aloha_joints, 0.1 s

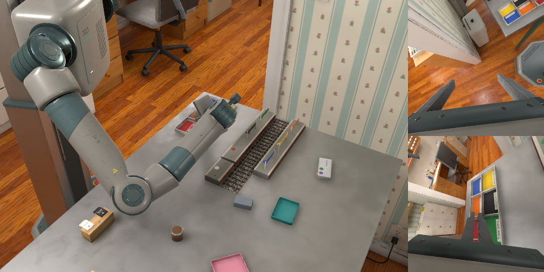R joints 42 27 -47 107 -83 84 16, 455 18 35, -38 70 -60, 55 -35 -75, 10. L joints 89 104 -63 141 -84 89 -4, 361 486 236, 38 1 -92, -62 -74 -27, 128. Torso joints 662. Base. Camera 670 -1129 900, -13 77 -63, 99 17 0
[1.553, 1.817, -1.101, 2.459, -1.467, 1.550, -0.072, 1.00, 0.735, 0.469, -0.828, 1.864, -1.449, 1.474, 0.274, 0.08, 0.662, 0.000, 0.000, 0.000]

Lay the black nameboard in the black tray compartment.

[1.553, 1.817, -1.101, 2.459, -1.467, 1.550, -0.072, 1.00, 0.745, 0.470, -0.823, 1.855, -1.439, 1.482, 0.270, 0.08, 0.662, 0.000, 0.000, 0.000]
